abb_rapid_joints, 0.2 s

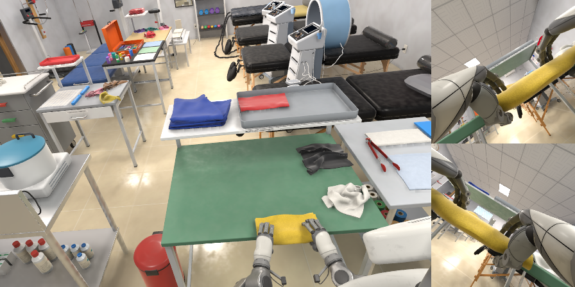R joints 26 28 -73 82 -78 -61 123, 606 -31 -2, 84 16 -52, 51 10 86, 53, tips 13 16 134, 25 85 135, 6 85 135, -11 86 131. L joints 16 38 -56 84 -96 -41 140, 614 132 -2, 82 -25 -52, -50 15 -85, 54, tips 13 -15 134, 25 -85 135, 7 -85 135, -11 -86 131. Torso joints 702. Base. Camera -134 304 1028, 82 1 -57, -6 -99 -10
T_ROB_R: MoveAbsJ [25.5,27.7,-73.3,82.1,-77.9,-60.6,122.7], vmax, fine, tool0;
T_ROB_R: g_MoveTo 53.4;
T_ROB_R: Set_thumb [12.9,15.8,133.9];
T_ROB_R: Set_index [24.9,85.3,135.4];
T_ROB_R: Set_middle [6.4,85.5,135.2];
T_ROB_R: Set_ring [-11.4,85.9,131.4];
T_ROB_L: MoveAbsJ [16.4,38.3,-56.2,84.5,-96.5,-41.4,139.9], vmax, fine, tool0;
T_ROB_L: g_MoveTo 53.9;
T_ROB_L: Set_thumb [12.8,-15.1,134.1];
T_ROB_L: Set_index [25.3,-85.0,135.2];
T_ROB_L: Set_middle [6.5,-85.4,135.3];
T_ROB_L: Set_ring [-11.2,-86.3,131.3];
Set_torso [702.1];
Set_base [0.0,0.0,0.0];

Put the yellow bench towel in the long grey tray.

T_ROB_R: MoveAbsJ [25.2,28.0,-73.3,83.0,-77.9,-60.8,122.1], vmax, fine, tool0;
T_ROB_R: g_MoveTo 45.3;
T_ROB_R: Set_thumb [13.9,19.8,133.9];
T_ROB_R: Set_index [24.9,80.3,135.4];
T_ROB_R: Set_middle [6.4,80.5,135.2];
T_ROB_R: Set_ring [-11.4,81.0,131.4];
T_ROB_L: MoveAbsJ [15.9,38.7,-56.1,85.4,-96.3,-41.5,139.4], vmax, fine, tool0;
T_ROB_L: g_MoveTo 45.9;
T_ROB_L: Set_thumb [13.7,-19.0,134.1];
T_ROB_L: Set_index [25.3,-80.0,135.2];
T_ROB_L: Set_middle [6.5,-80.4,135.3];
T_ROB_L: Set_ring [-11.2,-81.3,131.3];
